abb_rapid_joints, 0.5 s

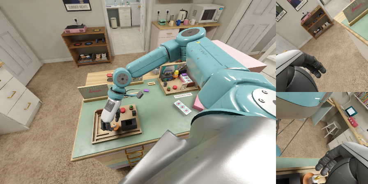R joints 100 49 -112 120 110 -43 -50, 354 -111 96, 3 1 -100, -26 97 1, 27, tips 15 26 124, 24 67 125, 7 68 126. L joints 114 85 -105 133 74 -58 33, 418 299 196, 0 -1 -100, -94 35 -1, 60, tips 15 -9 125, 24 -84 125, 7 -84 125. Torso joints 317. Base. Head -42 47. Camera 124 -53 533, 51 -46 -73, -67 -74 0
T_ROB_R: MoveAbsJ [100.0,49.5,-111.6,120.1,109.5,-42.7,-49.8], vmax, fine, tool0;
T_ROB_R: g_MoveTo 26.5;
T_ROB_R: Set_thumb [15.3,25.9,124.1];
T_ROB_R: Set_index [24.3,67.1,125.4];
T_ROB_R: Set_middle [6.7,67.6,125.5];
T_ROB_L: MoveAbsJ [113.7,85.0,-104.5,132.9,73.8,-57.9,32.9], vmax, fine, tool0;
T_ROB_L: g_MoveTo 59.6;
T_ROB_L: Set_thumb [15.1,-9.4,124.6];
T_ROB_L: Set_index [24.2,-84.2,125.5];
T_ROB_L: Set_middle [6.8,-83.8,125.0];
Set_torso [317.5];
Set_base [0.0,0.0,0.0];
Set_head [-42.1,47.1];

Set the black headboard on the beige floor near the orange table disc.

T_ROB_R: MoveAbsJ [99.1,52.3,-102.7,107.8,122.7,-60.5,-77.2], vmax, fine, tool0;
T_ROB_R: g_MoveTo 26.9;
T_ROB_R: Set_thumb [15.3,25.6,124.1];
T_ROB_R: Set_index [24.2,67.2,125.3];
T_ROB_R: Set_middle [6.8,67.8,125.5];
T_ROB_L: g_MoveTo 59.5;
T_ROB_L: Set_thumb [15.1,-10.0,124.5];
T_ROB_L: Set_index [24.2,-83.5,125.5];
T_ROB_L: Set_middle [6.8,-83.1,125.0];
